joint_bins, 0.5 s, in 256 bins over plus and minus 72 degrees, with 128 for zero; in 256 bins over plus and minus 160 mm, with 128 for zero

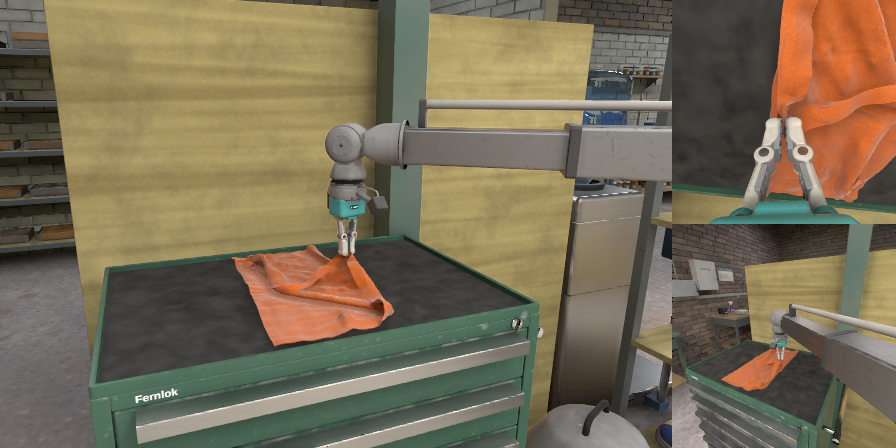R joints -39 230 234 0 -90 36, 789 589 1026, 0 0 -100, -4 100 0, 2. Torso joints 721. Camera 56 1113 1306, 80 -55 -25, -56 -83 0

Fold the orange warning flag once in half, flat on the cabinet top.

121 143 143 108 114 125 0 128
